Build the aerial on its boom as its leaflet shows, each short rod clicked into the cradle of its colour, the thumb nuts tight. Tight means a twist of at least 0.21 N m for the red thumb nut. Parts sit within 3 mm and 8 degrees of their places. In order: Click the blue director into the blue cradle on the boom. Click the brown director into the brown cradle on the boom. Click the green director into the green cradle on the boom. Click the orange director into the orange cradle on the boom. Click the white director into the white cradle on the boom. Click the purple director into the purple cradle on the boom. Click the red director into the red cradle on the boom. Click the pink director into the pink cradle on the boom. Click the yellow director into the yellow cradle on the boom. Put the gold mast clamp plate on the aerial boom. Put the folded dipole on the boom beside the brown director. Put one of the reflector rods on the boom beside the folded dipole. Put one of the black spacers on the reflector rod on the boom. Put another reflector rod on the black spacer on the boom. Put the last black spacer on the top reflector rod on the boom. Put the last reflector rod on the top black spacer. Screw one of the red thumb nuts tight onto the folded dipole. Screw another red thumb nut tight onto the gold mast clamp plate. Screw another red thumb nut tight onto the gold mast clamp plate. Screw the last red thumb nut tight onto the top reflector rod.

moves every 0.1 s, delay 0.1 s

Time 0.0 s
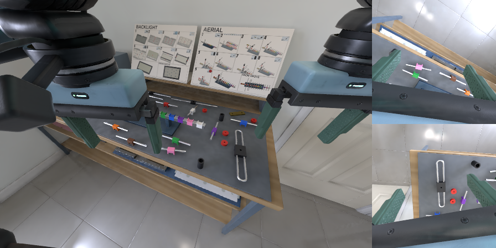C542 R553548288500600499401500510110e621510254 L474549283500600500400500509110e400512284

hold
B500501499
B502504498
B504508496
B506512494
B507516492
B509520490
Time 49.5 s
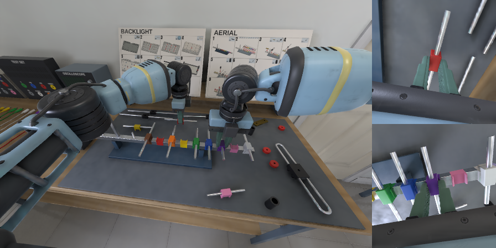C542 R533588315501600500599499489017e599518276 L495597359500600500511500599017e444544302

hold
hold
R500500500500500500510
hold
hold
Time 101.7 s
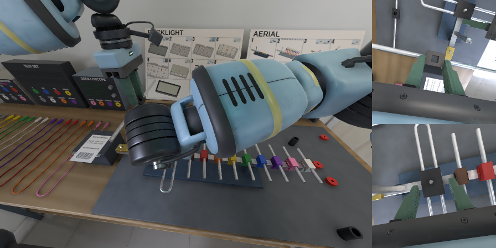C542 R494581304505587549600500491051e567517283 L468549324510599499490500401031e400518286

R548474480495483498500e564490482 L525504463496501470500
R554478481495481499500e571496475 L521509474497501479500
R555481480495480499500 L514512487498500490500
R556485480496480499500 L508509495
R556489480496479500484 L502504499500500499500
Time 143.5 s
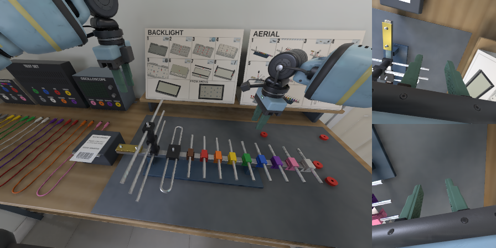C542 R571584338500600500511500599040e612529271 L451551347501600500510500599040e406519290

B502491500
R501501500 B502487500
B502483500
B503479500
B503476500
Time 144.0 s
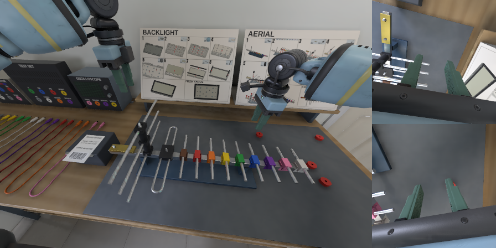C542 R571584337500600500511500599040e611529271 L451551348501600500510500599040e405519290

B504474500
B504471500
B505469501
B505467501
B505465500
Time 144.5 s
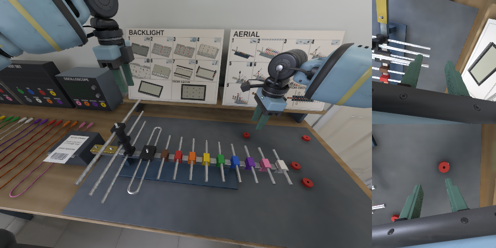C542 R571584337500600500511500599040e610529271 L451551348501600500510500599040e404519290

B505463500
B505463500
B505462500
B506462500
B506462501
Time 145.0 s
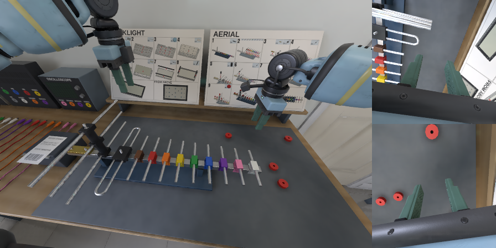C542 R571584337500600500511500599040e610529271 L451551348501600500510500599040e404519290

B505463501
B505464500
B505466500
B505467500
B505469500
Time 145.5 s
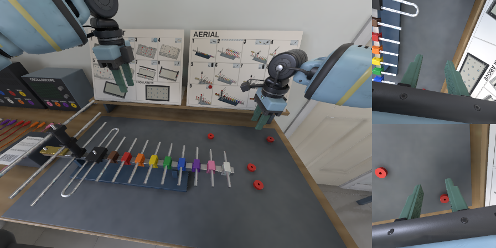C542 R571584337500600500511500599040e610529271 L451551347500600500510500599040e404519290

B504472500
B503475500
B503478500
B503481501
B503484501
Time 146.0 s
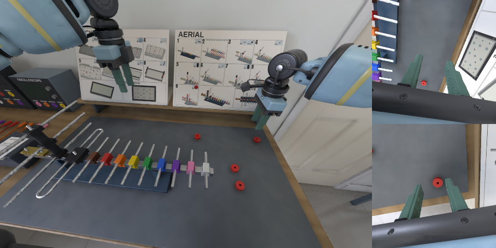C542 R571584337500600500511500599040e612529272 L451551347500600500510500599040e405519290

B502488500
B501491500
hold
hold
hold
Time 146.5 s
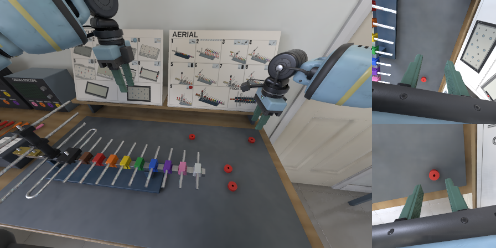C542 R571584337500600500511500599040e612529272 L451551347500600500510500599040e405519290

hold
hold
hold
R500494500 L501493500
R500489500 L503489500
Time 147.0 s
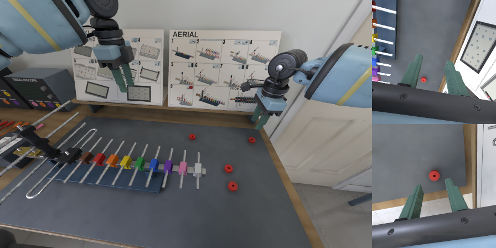C542 R571583337500600500511500599040e612529271 L451550347500600500510500599040e406518290

R501497499 L513499498
R504512499 L525514497
R506530499 L537527497
R506541499 L545533496e520510511
R504536499 L551533494e527508512
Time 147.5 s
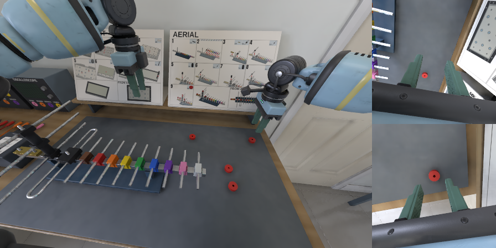C542 R572590337500600500511500599040e613531271 L464557346500600500510500599040e411520292

R502523500 L553530494e532509512
R501511500 L552531494e535512512
L550534494e534514510
L546539495
L541544496
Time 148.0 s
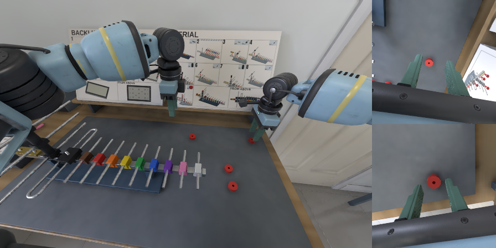C542 R573599337500600500511500599040e614536271 L494578343500600500510500599040e431529300

L536547496
L531544496
L521534498e517514501
L510523499e510508501
L503510500
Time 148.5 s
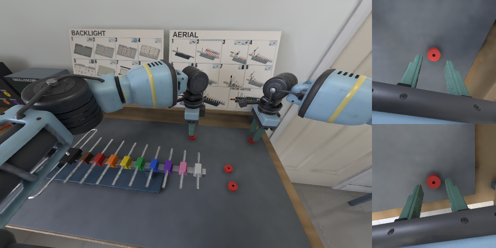C542 R573600337500600500511500599040e614536271 L508597342500600500510500599040e442538301

L500503499500501500500
L500499500
hold
R500501500 L500501500
R501508499 L499508500
R502515499 L498516500
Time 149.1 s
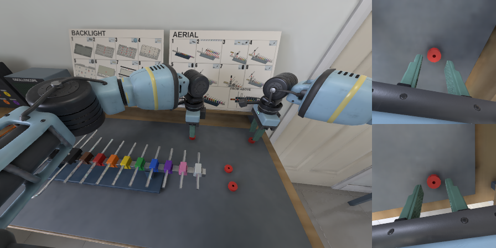C542 R573599337500600500511500599040e614536271 L509599342500600500511500599040e443539301

R502519499 L499519501
R501518500 L500518500
R500512500 L500511500
R500504500500501500460 L500505500500500500460
R500501500
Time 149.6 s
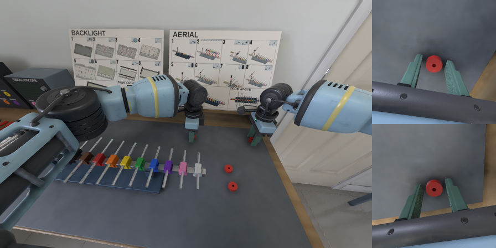C542 R574608337500600500511500599040e615540272 L508608342500600500511500599037e443544302

R500501500500500500500
hold
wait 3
R500500500
R500498500 L500497500
R500491500 L499489500
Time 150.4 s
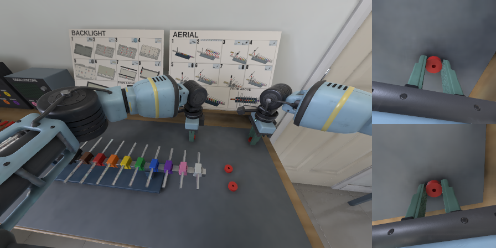C542 R574608337500600500511500599026e615540272 L508608342500600500511500599026e443544302

R501481498 L496480499
R503467490 L483469493500499500500e479479499
R507457480 L469461488500497500500
R510456468e522478475 L458459484500496500500
R514461459e526479468 L452461482499497500500
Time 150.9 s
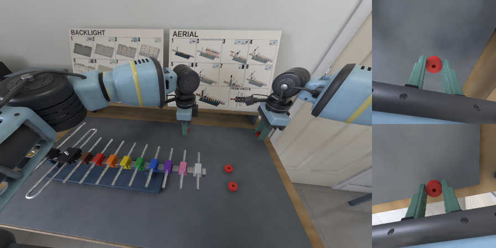C542 R577590328500600501511499599026e622532264 L496590337500600501508499600026e429533300

R516466456 L448467480499497500500
R515471458 L446473479499496500500
R510477469 L443480478500496501500e445490477
R506485481 L440487477499496501500e445496473
R503493492 L439493477499496500500e447502470
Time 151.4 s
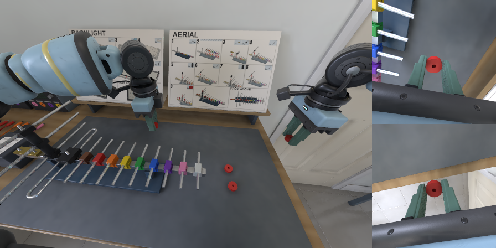C542 R583576311500600501511499599026e631527251 L470577327500600501502499600026e405528292

R501499498 L439498478499496500500e447506465
R500500500500500499500 L439499478500497501500e450507461
L439501477500497501500e454511458
R500500500 L439500476499496501500e458513455
L440499477499496500500e463514453
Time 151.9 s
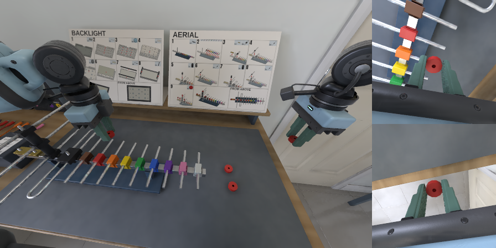C542 R583575309500600500511500599026e632527249 L437576314500600501495499600026e377531272

L446500479500497500500e470514455
L454501482500497501500e478513462
L471507489e487509475
L487511496e494505488
L496508500e497505496
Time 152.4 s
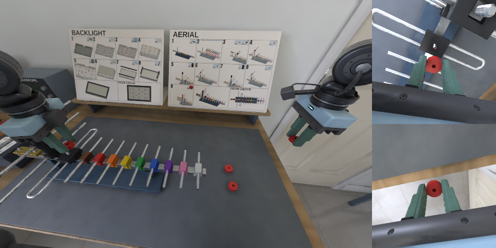C542 R584575309500600500511500599026e632527249 L414578305500600500490500600026e362538251

L500503500e500502500
hold
hold
L495500499
L491500498
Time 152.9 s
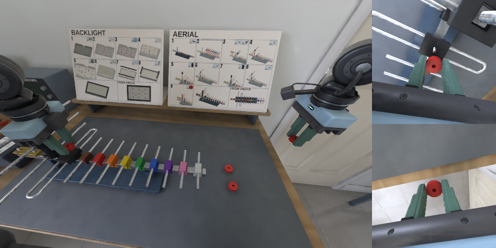C542 R583575309500600500511500599026e632527249 L413579304500600500490500600026e361539250

L491502497
L493504498500501500500
L496505499500505500500
L499505500500510500500
L500504501500512500500
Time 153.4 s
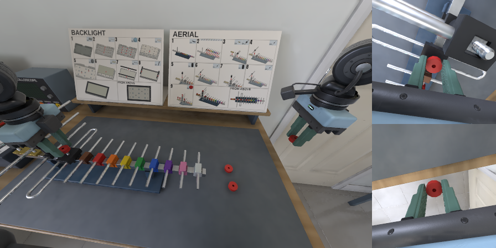C542 R583575309500600500511500599026e632527249 L410581303500600500496500600026e360540247

L500504501500513500500
L501505501500513500500
L501505501500512500500
L501503500500512499500
L501504500500512499500
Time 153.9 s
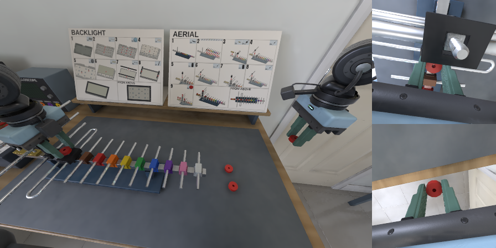C542 R584575309501600500511500599026e632527249 L410583304500600500519500598027e360541247

L501503501500508500500
hold
hold
L500500501
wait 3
L500500500
hold
hold
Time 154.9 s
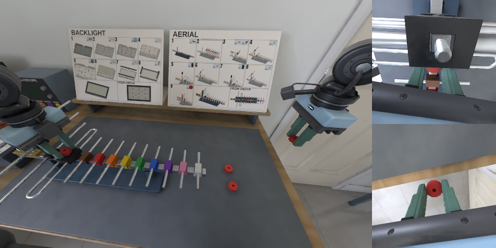C542 R583575309500600500511500599026e632527249 L409583304500600500528500596026e360541246

hold
L500500500500500500510
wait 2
L497501503
L492503506500500500503
L490504503
L493502496
L505501492
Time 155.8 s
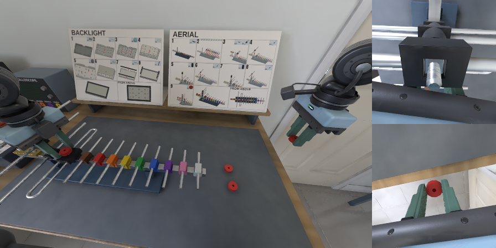C542 R583575309500600500511500599026e632527249 L406584304500600499528500596029e360542246

L520500490
L523500493
L514500500
L498499507
L480500510
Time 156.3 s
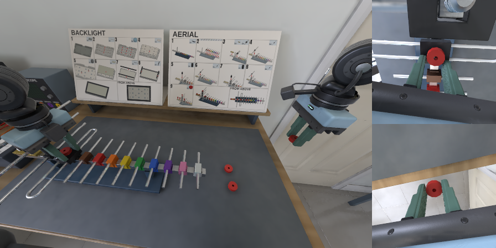C542 R583575309500600500511500599026e632527249 L412584304500600500529500596030e360541248

L477500506
L486500498
L504500492
L520500490
L523500493
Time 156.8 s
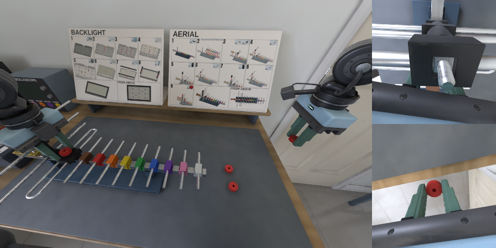C542 R584575309501600500511500599026e632527249 L408584303500600500528499596031e359542244

L514499500
L497499507
L480500510
L477501506
L487501498
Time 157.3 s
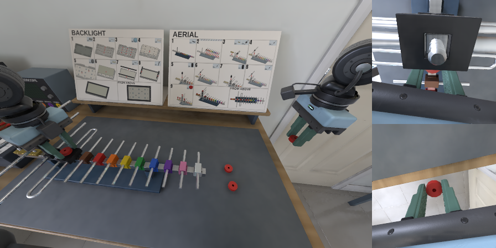C542 R583575309500600500511500599026e632527249 L407584305500600499528500596029e360542246

L504500492
L520500490
L523499493500500500500
L514499500e505494509
L497500507
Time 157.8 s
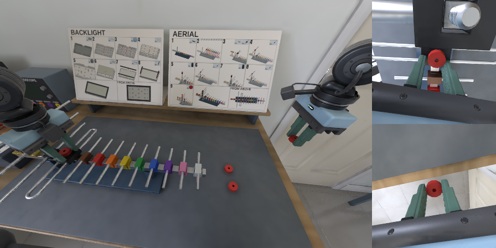C542 R583575309500600500511500599026e632527249 L413584302500600500528500596029e360542247

L480500511
L477501506
L486501499
L504500491
L521499489
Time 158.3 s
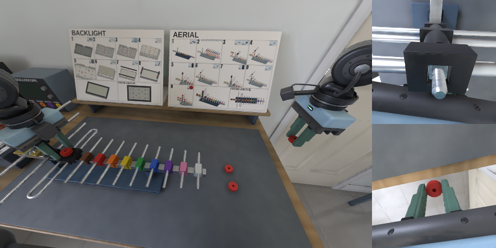C542 R584575309501600500511500599026e632527249 L406585304501600500528500596031e359543244

L523500493
L513500500
L497500507
L480501511
L477501506
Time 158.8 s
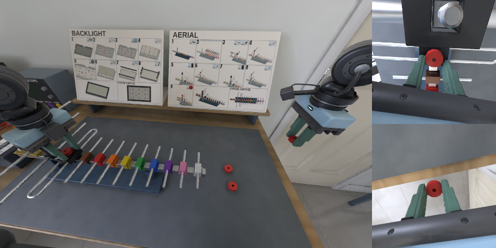C542 R583575309500600500511500599026e632527249 L410584304500600499528501596031e360542247

L486500499
L504500492
L521500489
L523500492
L514500501
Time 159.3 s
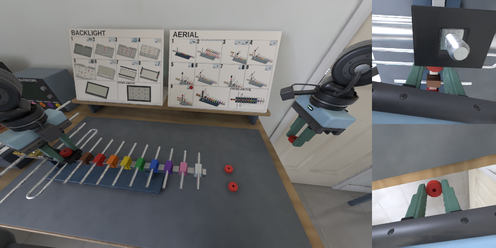C542 R583575309500600500511500599026e632527249 L412584302500600501528499596029e360542247

L497500508
L480500510
L476500506
L486500499
L504500492
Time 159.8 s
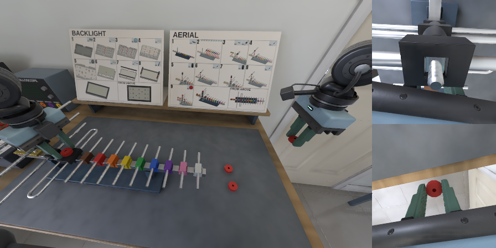C542 R584575309500600500511500599026e632527249 L407585305501600500528500596029e360543246

L520499489
L522500490
Re500501500 L512500493e502495504
hold
hold
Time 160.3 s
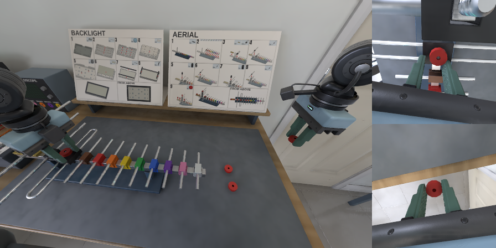C542 R583575309500600500511500599026e632527249 L413584302500600501528499596030e360542247

hold
L501500503
L500500508
L488500510
L477500508
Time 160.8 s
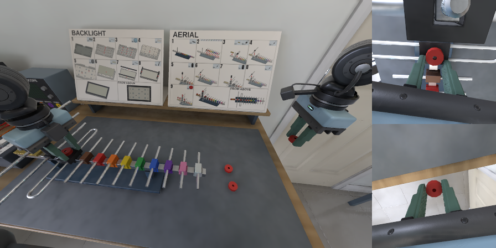C542 R583575309500600500511500599026e632527249 L413584304500600500528500596031e361541248

L481500503
L494500495
L510500490
L520499491
L517500496
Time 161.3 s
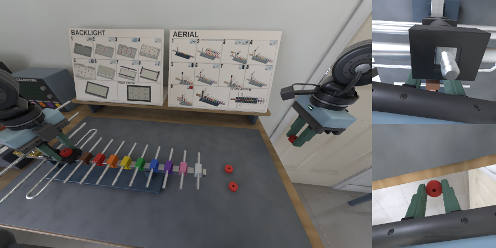C542 R584575309501600500511500599026e632527249 L411584302500600501528499596031e360542246

L507500503
L492500508
L481500508
L483500503
L493500495
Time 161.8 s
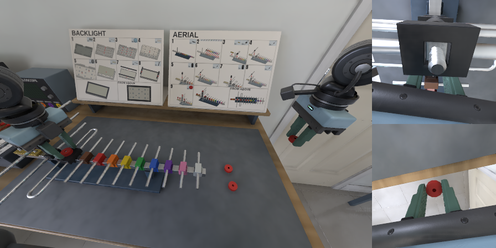C542 R584575309500600500511500599026e632527249 L407584305501600500528500596029e360542246

L509500491
L519500491
L517500496
L507500503
L492500509
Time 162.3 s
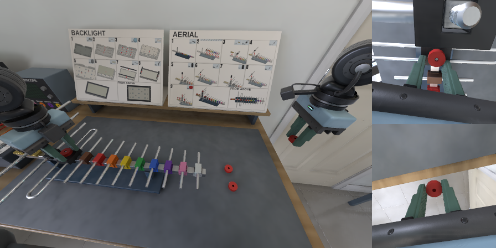C542 R583575309500600500511500599026e632527249 L413584303500600500528500596029e360542247

L481500508
L483500503
L493500495
L508500491
L519500491
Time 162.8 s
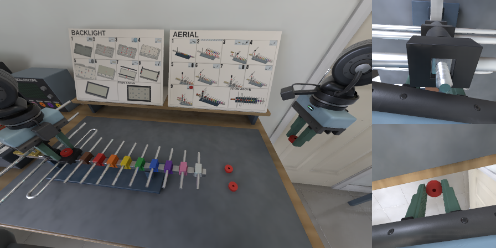C542 R584575309501600500511500599026e632527249 L407584303501600501528499596031e359543244

L517500497
Re500501500 L507500504e504494509
L492500508
L481499508
L483499503
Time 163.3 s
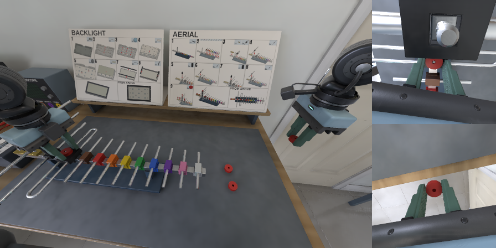C542 R583575309500600500511500599026e632527249 L409584304501600500528500596030e360541247

L492500496501499500503
L504500495500493500503
L510500499500487500500
L508500501500485500500
L503500500500485500467
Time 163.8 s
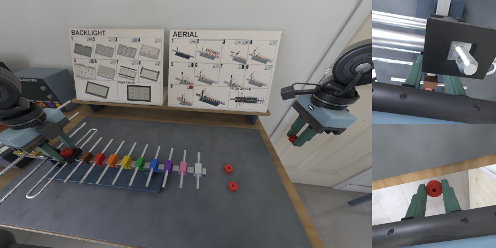C542 R583575309500600500511500599026e632527249 L410584303501600500512500599032e360542246

L501500499500491500500
hold
hold
L500500499500501500500
L500500499500506500500
L500500499500512500500
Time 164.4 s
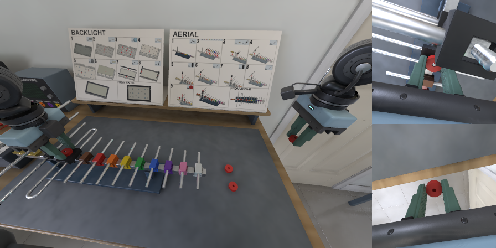C542 R583575309500600500511500599026e632527249 L410584303501600500504500600026e360542246

L500500499500515500500
L500500499500516501500
L500500499500516501500
L500500499500516500500
L500500499500512500500
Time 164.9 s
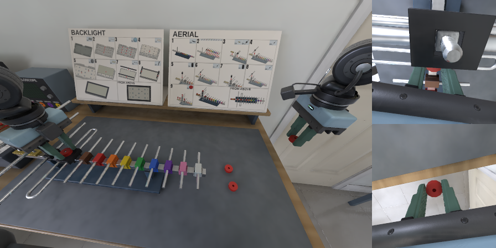C542 R583575309500600500511500599026e632527249 L410584303500600500529500596026e360542246

L500500500500508500500
L500500500500506500500
L500500500500505500500
L500500500500506500500
L500500500500507500500
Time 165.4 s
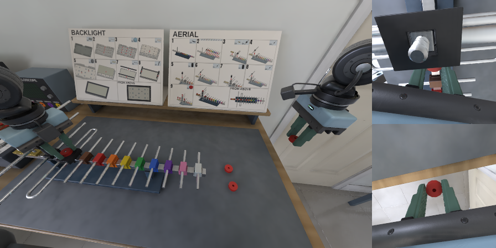C542 R583575309500600500511500599026e632527249 L410584303500600500543500590025e360542246

L500500500500510500500
L500500500500513500500
L500500500500511500500
L500500500500508500500
L500500500500507500500
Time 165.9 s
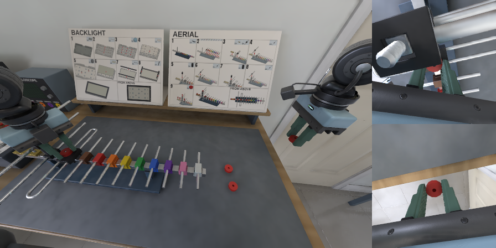C542 R583575309500600500511500599026e632527249 L410584303500600500557500582025e360542246

L500500500500506500500
L500500500500506500500
L500500500500506500500
L500500500500499500500
hold
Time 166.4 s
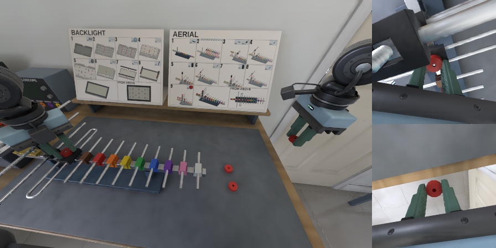C542 R583575309500600500511500599026e632527249 L410584303500600500564500576025e360542247

hold
hold
hold
L500500500500498500513
hold
hold
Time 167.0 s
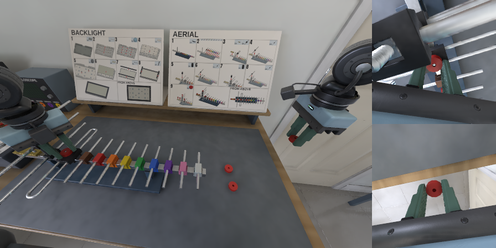C542 R583575309500600500511500599026e632527249 L410584303500600500562500578038e360542247

hold
L500497500500500500500
L501489500
L509482499500501500500
L528480496500503500500
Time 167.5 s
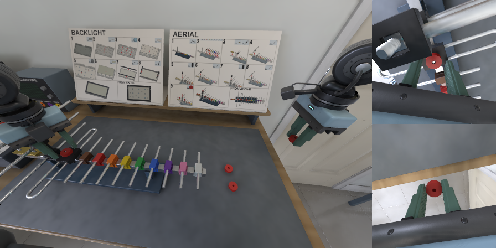C542 R583575309501600500511500599026e632527249 L410581303500600500562500578038e360542247

L546482494500504500500
L557485493500505500500e521482537
L563488493500506500500
L564491492499506500500
L565493492499506499500
